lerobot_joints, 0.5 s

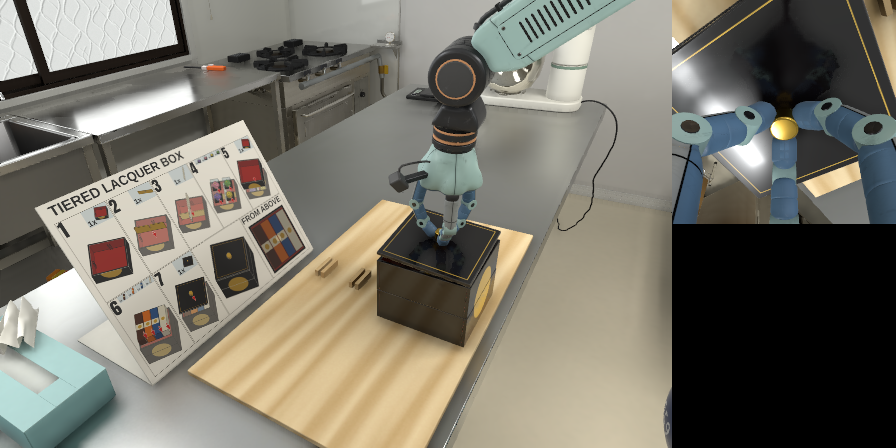R joints 9 4 113 -3 49 66, 400 -77 162, 5 -7 -100, 30 -95 8, 14, tips 0 -15 146, 13 8 146, -13 8 145. Torso joints 193. Base. Camera 317 577 553, 32 -80 -50, -94 -35 -4
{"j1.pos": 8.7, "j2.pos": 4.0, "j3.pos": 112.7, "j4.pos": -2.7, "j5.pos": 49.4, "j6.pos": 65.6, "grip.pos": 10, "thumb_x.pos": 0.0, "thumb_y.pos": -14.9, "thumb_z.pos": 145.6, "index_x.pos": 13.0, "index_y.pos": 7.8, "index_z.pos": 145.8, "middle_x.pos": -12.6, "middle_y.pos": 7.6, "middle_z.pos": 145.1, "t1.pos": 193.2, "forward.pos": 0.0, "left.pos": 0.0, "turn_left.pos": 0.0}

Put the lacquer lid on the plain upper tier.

{"j1.pos": 10.1, "j2.pos": 5.3, "j3.pos": 111.7, "j4.pos": 0.9, "j5.pos": 50.9, "j6.pos": 62.1, "grip.pos": 0, "thumb_x.pos": 0.0, "thumb_y.pos": -1.8, "thumb_z.pos": 138.9, "index_x.pos": -3.0, "index_y.pos": -3.2, "index_z.pos": 135.8, "middle_x.pos": 2.6, "middle_y.pos": -1.6, "middle_z.pos": 135.8, "t1.pos": 193.2, "forward.pos": -0.1, "left.pos": 0.0, "turn_left.pos": 0.0}
